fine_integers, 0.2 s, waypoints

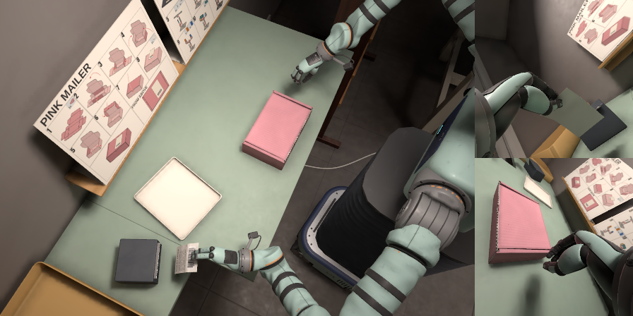R 502 -96 130, 6 7 -100, 60 80 9, 7, tips 13 29 104, 18 49 105, 4 49 105. L 427 561 144, 72 50 -48, -39 -27 -88, 0, tips 13 -37 103, 17 -44 105, 4 -44 104. Base. Camera 248 636 1178, 23 -33 -92, -81 -59 1
50183,-9638,12970,9862,29469,1363,688,1298,2944,10444,1783,4891,10532,373,4894,10527,42740,56139,14360,-18821,9795,-5833,0,1301,-3690,10295,1690,-4375,10498,425,-4436,10387,0,0,0

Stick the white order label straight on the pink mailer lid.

53972,-3984,12209,7219,30427,1043,0,1448,4924,9650,1725,3636,9996,374,4227,10229,42171,50295,17195,-18765,9786,-5841,0,1619,-5914,9080,1633,-2532,9523,435,-3599,10017,35,7,1
